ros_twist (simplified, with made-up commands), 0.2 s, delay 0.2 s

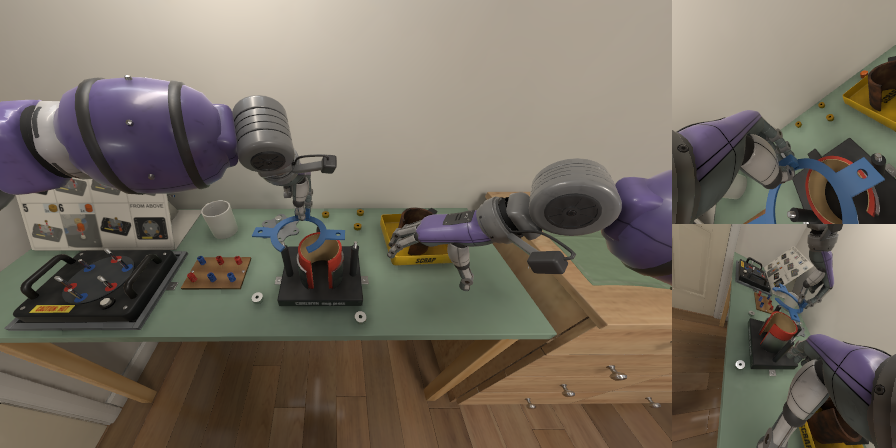R 430 -167 965, 0 0 -100, 56 83 0, 96, tips 15 -20 118, 21 113 119, 4 114 121, -12 114 118. L 555 72 1001, -3 1 -100, -100 4 3, 8, tips 15 -34 124, 25 -57 125, 6 -58 125, -10 -43 55. Base. Head 0 42. Camera 175 0 1305, 74 0 -67, 0 -100 0

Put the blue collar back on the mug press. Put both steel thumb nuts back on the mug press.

right_twist: {linear: {x: 0.000, y: 0.000, z: 0.000}, angular: {x: 0.00, y: 0.00, z: 0.00}}
right_gripper: {position: 0.096}
right_thumb: {thumb_x: 0.000, thumb_y: 0.000, thumb_z: 0.000}
right_index: {index_x: 0.000, index_y: 0.000, index_z: 0.000}
right_middle: {middle_x: 0.000, middle_y: 0.000, middle_z: 0.000}
right_ring: {ring_x: 0.000, ring_y: 0.000, ring_z: 0.000}
left_twist: {linear: {x: 0.007, y: -0.022, z: -0.048}, angular: {x: 0.01, y: 0.01, z: 0.06}}
left_gripper: {position: 0.000}
left_thumb: {thumb_x: 0.007, thumb_y: 0.001, thumb_z: 0.000}
left_index: {index_x: 0.000, index_y: 0.000, index_z: 0.000}
left_middle: {middle_x: 0.000, middle_y: 0.000, middle_z: 0.000}
left_ring: {ring_x: 0.000, ring_y: 0.000, ring_z: 0.000}
cmd_vel: {linear: {x: 0.000, y: 0.000}, angular: {z: 0.00}}
head: {pan: 0.00, tilt: 0.00}
